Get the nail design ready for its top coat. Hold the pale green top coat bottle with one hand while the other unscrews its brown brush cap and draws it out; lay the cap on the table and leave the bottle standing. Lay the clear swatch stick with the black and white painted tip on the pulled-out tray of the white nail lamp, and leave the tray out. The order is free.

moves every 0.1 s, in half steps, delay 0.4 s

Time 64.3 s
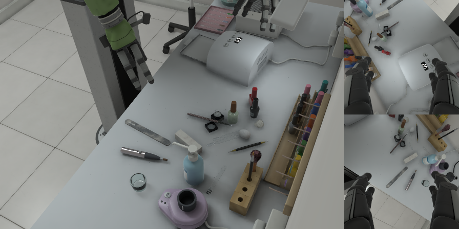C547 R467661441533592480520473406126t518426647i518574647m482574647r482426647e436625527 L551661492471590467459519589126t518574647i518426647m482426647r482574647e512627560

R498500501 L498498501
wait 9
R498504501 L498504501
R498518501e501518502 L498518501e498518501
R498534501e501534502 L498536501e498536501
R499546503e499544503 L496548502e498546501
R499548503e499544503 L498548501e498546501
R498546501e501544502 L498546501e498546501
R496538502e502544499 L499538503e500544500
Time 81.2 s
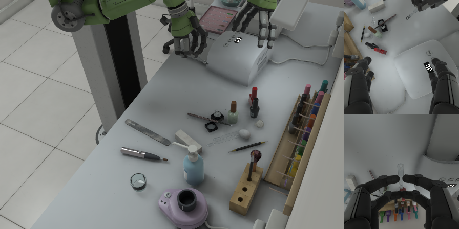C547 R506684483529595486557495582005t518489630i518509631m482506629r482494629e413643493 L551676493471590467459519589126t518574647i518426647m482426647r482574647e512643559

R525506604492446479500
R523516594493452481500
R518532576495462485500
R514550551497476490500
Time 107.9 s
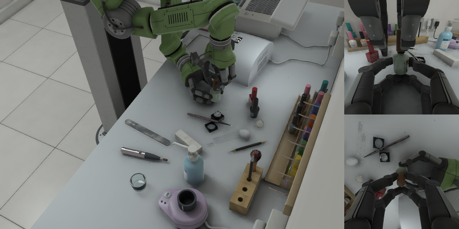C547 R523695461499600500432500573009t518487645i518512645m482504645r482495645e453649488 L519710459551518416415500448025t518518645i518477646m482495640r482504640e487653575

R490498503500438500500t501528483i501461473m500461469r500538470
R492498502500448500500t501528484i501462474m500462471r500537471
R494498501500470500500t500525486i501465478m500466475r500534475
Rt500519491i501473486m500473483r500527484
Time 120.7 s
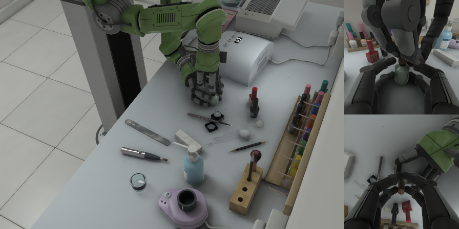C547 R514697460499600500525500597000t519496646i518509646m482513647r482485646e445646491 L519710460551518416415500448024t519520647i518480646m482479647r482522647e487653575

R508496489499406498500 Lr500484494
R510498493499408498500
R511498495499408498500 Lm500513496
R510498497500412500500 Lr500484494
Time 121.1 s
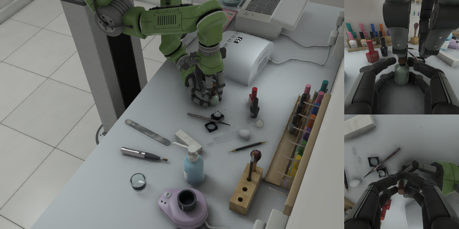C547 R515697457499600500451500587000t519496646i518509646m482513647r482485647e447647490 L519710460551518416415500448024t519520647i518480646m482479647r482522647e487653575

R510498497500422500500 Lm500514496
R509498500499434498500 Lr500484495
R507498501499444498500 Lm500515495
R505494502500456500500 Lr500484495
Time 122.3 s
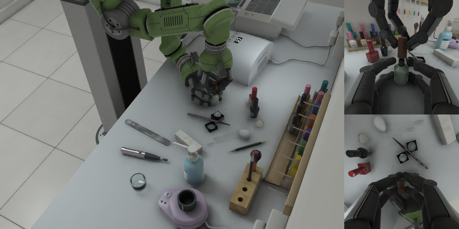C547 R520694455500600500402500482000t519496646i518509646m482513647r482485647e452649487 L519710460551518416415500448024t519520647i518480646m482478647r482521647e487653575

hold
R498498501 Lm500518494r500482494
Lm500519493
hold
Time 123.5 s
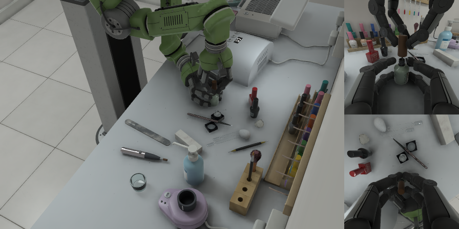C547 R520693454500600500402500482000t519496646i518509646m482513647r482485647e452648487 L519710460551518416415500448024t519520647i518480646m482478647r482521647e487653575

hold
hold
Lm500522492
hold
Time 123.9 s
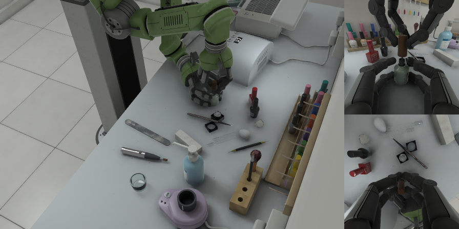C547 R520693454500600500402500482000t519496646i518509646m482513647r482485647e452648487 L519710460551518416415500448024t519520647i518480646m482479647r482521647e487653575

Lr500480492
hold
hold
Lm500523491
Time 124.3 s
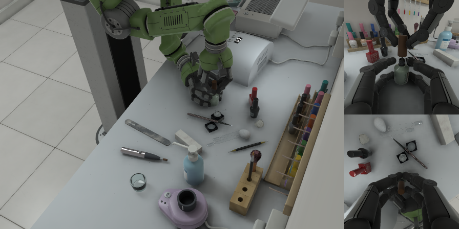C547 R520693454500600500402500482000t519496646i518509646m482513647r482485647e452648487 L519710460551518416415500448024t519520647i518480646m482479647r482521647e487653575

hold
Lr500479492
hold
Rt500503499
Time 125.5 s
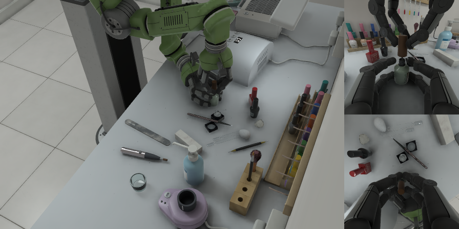C547 R520693454500600500402500482000t519496646i518509646m482513647r482485647e452648487 L519710460551518416415500448024t519520647i518480646m482479647r482521647e487653575

hold
hold
Lr500477491
hold
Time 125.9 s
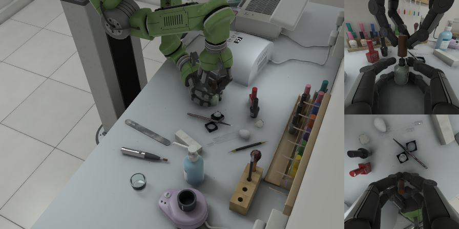C547 R520693454500600500402500482000t519496646i518509646m482513647r482485647e452648487 L519710460551518416415500448024t519520647i518480646m482479647r482521647e487653575

hold
hold
Lm500526490
hold
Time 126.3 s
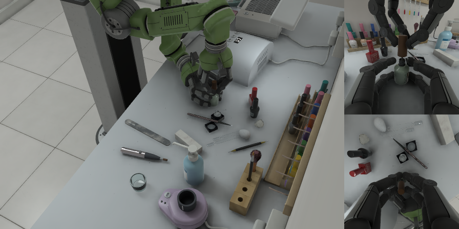C547 R520693454500600500402500482000t519496646i518509646m482513647r482485647e452648487 L519710460551518416415500448024t519520647i518480646m482479647r482521647e487653575

Lr500476491
hold
Lr500476490
Lm500526489
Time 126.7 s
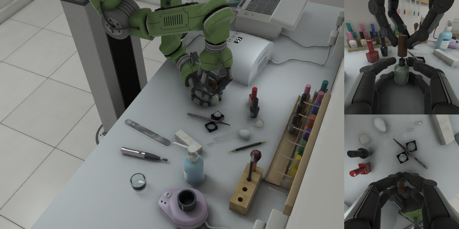C547 R520693454500600500402500482000t519496646i518509646m482513647r482485647e452648487 L519710460551518416415500448024t519520647i518480646m482479647r482521647e487653575

hold
hold
Lr500475490
Lm500527489
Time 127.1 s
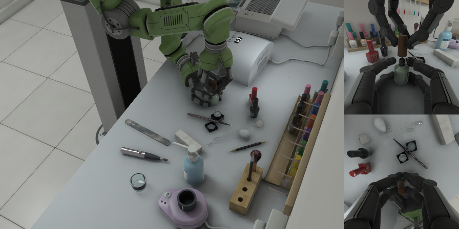C547 R520693454500600500402500482000t519496646i518509646m482513647r482485647e452648487 L519710460551518416415500448024t519520647i518480646m482479647r482521647e487653575

hold
hold
hold
hold
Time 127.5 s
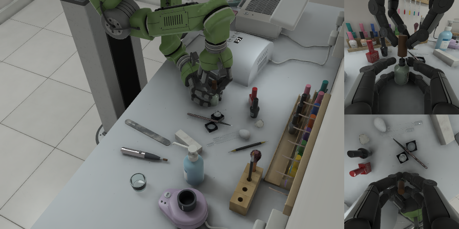C547 R520693454500600500402500482000t519496646i518509646m482513647r482485647e452648487 L519710460551518416415500448024t519520647i518480646m482479647r482521647e487653575

R499482503 Lr500474489
R499464503
R498454501
R498456501e509490496
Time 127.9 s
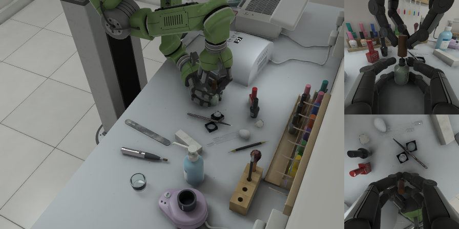C547 R520693454500600500402500482000t519496646i518509646m482513647r482485647e452648487 L519710460551518416415500448024t519520647i518480646m482479647r482521647e487653575

R500456500e511490495
R498458501497502499500e507484496 Lm500528488
R484470495490512498500e486486507 Lr500473489e500500500
R468488489483524497500
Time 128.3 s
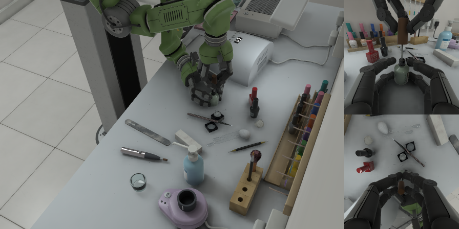C547 R519686455500600499402500482000t519496646i518509646m482513647r482485647e453647487 L519710460551518416415500448024t519520647i518480646m482479647r482521647e487653575

R452504484474532497500
R443512480467536496500 Lt500503500i500497500m500525489r500476489
R439518477464536496500 Lt500508500i500491500m500519491r500482491
R441518476464532496500 Lt500510500i500489500m500515492r500486492
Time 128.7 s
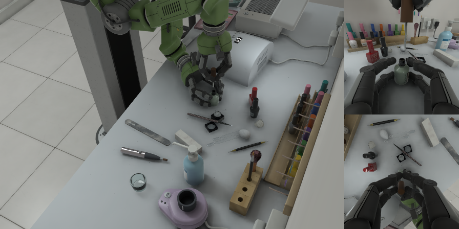C547 R518679453501600495401500488000t519496646i518509646m482513647r482485647e453644487 L519710460551518416415500448024t519520647i518480646m482479647r482521647e487653574

R439518477465526497500 Lm500513493r500488493
R438516475464518496500 L499498503501500502500m500511494r500489494
R438518475464510496500 L501494502507500505500m500509496r500490496
R439518477464504496500 L502488499516500510500m500507497r500492497
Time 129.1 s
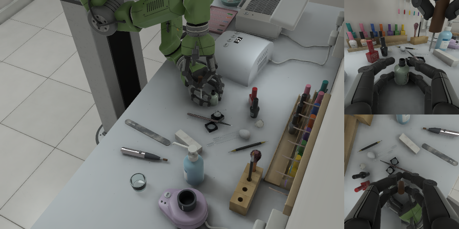C547 R506682448500596472401504512000t519496646i518509646m482513647r482485647e441648492 L519710460551518416415500448034t519525647i518475647m482479646r482522646e487653575

R442516478465498493500 L501486497519500511500m500506498r500493498
R444514479467492492500t500503499 L501486497519500511500m500504499r500495499
R449514479471488492500 L502488499519500511500m500503499r500497500
R453512481473486491500 L504488498520500512500m500501500r500498500
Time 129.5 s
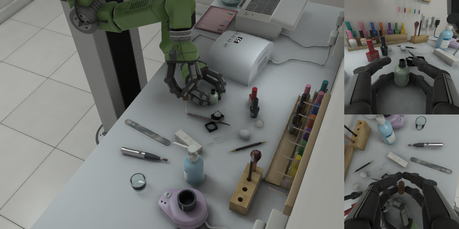C547 R494686442499586450403512522000t519496646i518509646m482513647r482485647e426649498 L519709460551522417415500448045t519531647i518469647m482479644r482522644e487653576

R456512484475486490500 L503488496520500512500m500499501r500500501
R464510487478488491500 L503486496521498514500m500498501r500501501
R479506493487492496500 L503486496523498515500m500497501r500502501
L504484494529500517500t500497500i500503500m500499501r500501501
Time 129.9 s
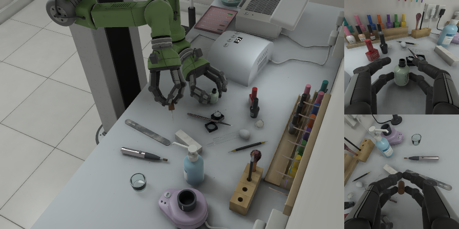C547 R483688437507574433403521513000t519496646i518509646m482513647r482485647e408645504 L519707459548537421415500448046t519531647i518469647m482478644r482523644e487651578

Rt500502499 L505484493536500522500t500495500i500505500m500498501r500502501
L504482491542500526500t500495500m500498501r500502501
R500500500 L503480492545500527500t500495500i500505500
L503480492542502526500t500496500i500505500
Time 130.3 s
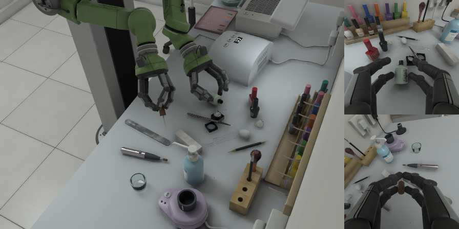C547 R477690434515564425404526503000t519496646i518509646m482513647r482485647e397639511 L520704458544554428415500447046t519531647i518469647m482475645r482524645e488647577

L502486495527502518500t500498500i500502500m500502500r500497500
L502494499513500507500t500497499i500505499m500506499r500493499
Lt500499500i500502500m500504500r500496500
Lt500497499i500504499m500503499r500497499
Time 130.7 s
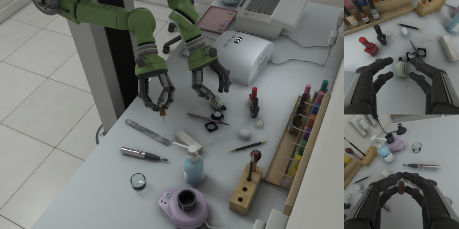C547 R477690434515564425404526503000t519496646i518509646m482513647r482485647e397639511 L520701457533579448415500447034t519524647i518475647m482474646r482526646e489641567

Lt500500501i500500501m500500501r500500501
Lm500500501
hold
Lt500501500
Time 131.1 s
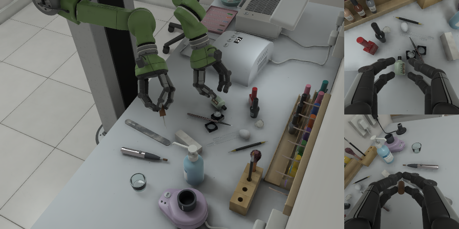C547 R477690434515564425404526503000t519496646i518509646m482513647r482485647e397639511 L520701457528585455415500447027t519522646i518479646m482478646r482521646e491637560

hold
hold
hold
hold
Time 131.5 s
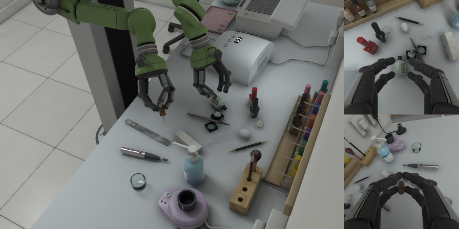C547 R477690434515564425404526503000t519496646i518509646m482513647r482485647e397639511 L520701457528585455415500447027t519522647i518478647m482478647r482522647e491638560

hold
hold
hold
L504502498504498503500t500502500i500497500m500498500r500503500
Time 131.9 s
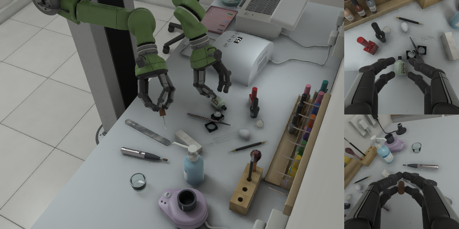C547 R477690434515564425404526503000t519496646i518509646m482513647r482485647e397639511 L520701457528585455415500447028t519522647i518478647m482478647r482522647e491638560

L509506496507498505500t500507500i500492500m500493500r500508500
L512506492510496506500
L510508493510496506500
L508512494507498505500
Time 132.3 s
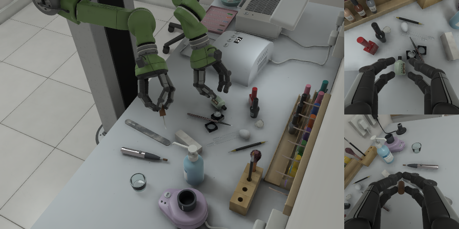C547 R477690434515564425404526503000t519496646i518509646m482513647r482485647e397639511 L521701457528585455415500447028t519522647i518478647m482478647r482522647e491638560

L506518499504498504500
L503522501
L499526503
L499524503
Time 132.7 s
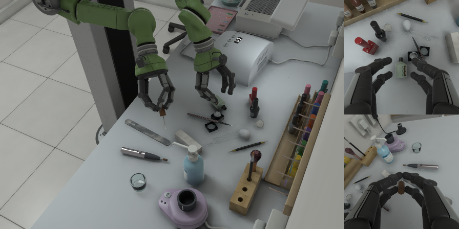C547 R477690434515564425404526503000t519496646i518509646m482513647r482485647e397639511 L523703455525589462416500445042t519529647i518471647m482471647r482529647e492636555

L498518501
L501510502
L500502500
hold
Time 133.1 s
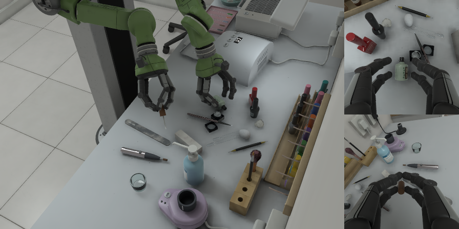C547 R477690434515564425404526503000t519496646i518509646m482513647r482485647e397639511 L523707455524590463417500444043t519529647i518470647m482471647r482530647e493636552

Lt500497500i500504500m500503500r500496500
Lt500494500i500506500m500506500r500494500
hold
Lt500494500i500506500m500506500r500494500
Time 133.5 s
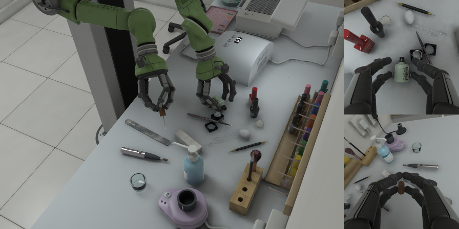C547 R477690434515564425404526503000t519496646i518509646m482513647r482485647e397639511 L523710455524590463417500444043t519529647i518470647m482471647r482530647e493637552

Lt500497499i500504499m500503499r500496499
Lt500494498i500509497m500508497r500491497
Lt500495498i500508497m500509497r500491497
hold
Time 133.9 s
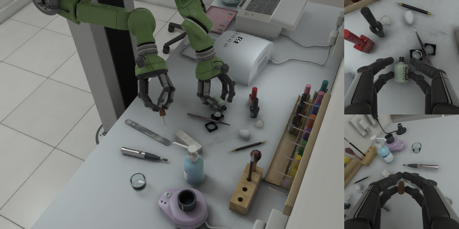C547 R477690434515564425404526503000t519496646i518509646m482513647r482485647e397639511 L523710455524590463417500444032t519524647i518476647m482476647r482524647e493637552

hold
Li500501500
hold
L499496503
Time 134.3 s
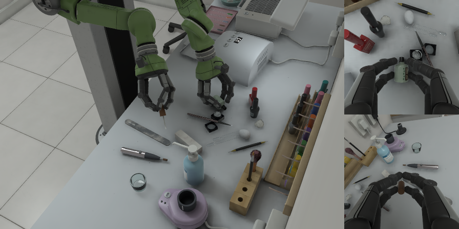C547 R477690434515564425404526503000t519496646i518509646m482513647r482485647e397639511 L523710455524590463417500444019t519518645i518483645m482478646r482522646e493637552

L499490503496502497500
L499484503492502493500
L496484506483500488500
L496486509477500485500
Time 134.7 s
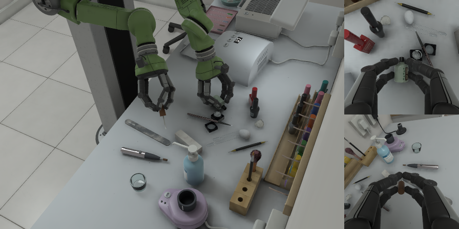C547 R477690434515564425404526503000t519496646i518509646m482513647r482485647e397639511 L523710455524590463417500444015t519517645i518486644m482478646r482522646e493637552

L494492510473500482500
L495492507472500480500
L496494509470500481500
L496496509470500481500
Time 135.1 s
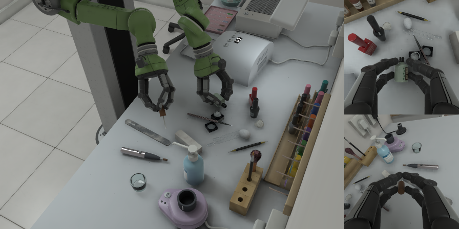C547 R477690434515564425404526503000t519496646i518509646m482513647r482485647e397639511 L523707455529585456417500445015t519517645i518486644m482478646r482522646e492638556

L496498509470500481500
L495500507472500480500
L495502507473500482500
L495502507473500482500
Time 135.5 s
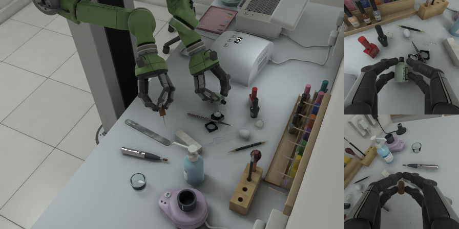C547 R477690434515564425404526503000t519496646i518509646m482513647r482485647e397639511 L522705456540570440417500445015t519517645i518486644m482478646r482522646e489642567

L496504506476500483500
L496504504478500487500
L497504504479500488500
L496506506480500488500
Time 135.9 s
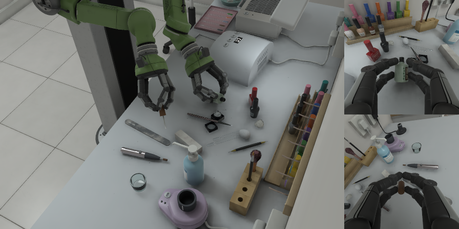C547 R477690434515564425404526503000t519496646i518509646m482513647r482485647e397639511 L521705457548551428417500445015t519517645i518486644m482478646r482522646e488647574

L496504506480500488500
L498504505480500488500
L498506505480500488500
L497506504482500487500
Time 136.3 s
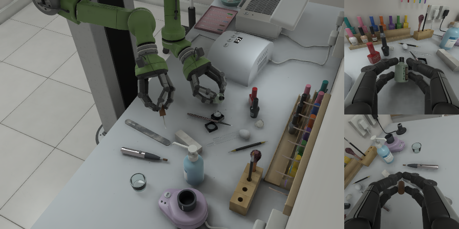C547 R477690434515564425404526503000t519496646i518509646m482513647r482485647e397639511 L521705458552534422416500445015t519517645i518486644m482478646r482522646e487651577

L496502502488500490500
hold
hold
hold
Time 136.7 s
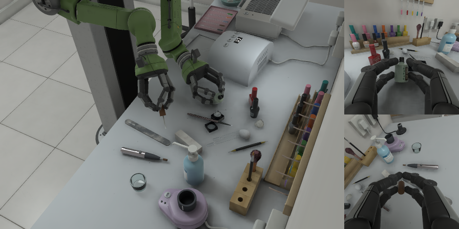C547 R477690434515564425404526503000t519496646i518509646m482513647r482485647e397639511 L520706459554518418416500445015t519517645i518486644m482478646r482522646e487653575

hold
L501500502
hold
hold
